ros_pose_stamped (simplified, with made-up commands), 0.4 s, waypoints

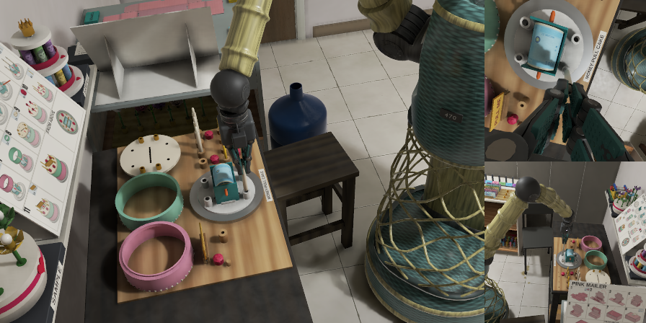R 659 -333 167, -1 0 -100, -76 65 1, 6. Camera 1337 366 1104, -50 -52 -69, -64 76 -11
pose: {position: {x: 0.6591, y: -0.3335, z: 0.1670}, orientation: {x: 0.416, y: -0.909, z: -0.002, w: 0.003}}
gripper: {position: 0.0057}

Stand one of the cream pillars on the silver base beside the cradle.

pose: {position: {x: 0.6592, y: -0.3341, z: 0.1564}, orientation: {x: 0.416, y: -0.909, z: -0.002, w: 0.003}}
gripper: {position: 0.0003}
